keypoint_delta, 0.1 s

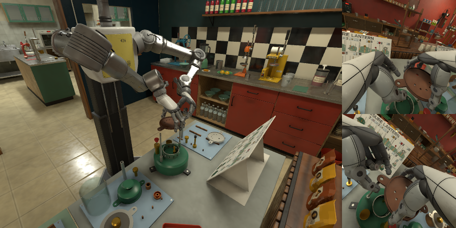R -1 434 699, -4 100 3, 75 5 -66, 104, tips 10 -2 135, 32 116 130, 3 121 128, -25 116 126. L 49 421 739, -51 64 -57, -75 0 66, 26, tips 14 -22 134, 16 -80 135, 6 -47 79, -11 -44 71. Base. Camera 700, 0 48 88, 100 0 0

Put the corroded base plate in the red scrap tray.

R500500500510500491490498509t502513502i499496501m499495501r502496501 L505494506t500500500i500500500m500500500r500500499 B500500500
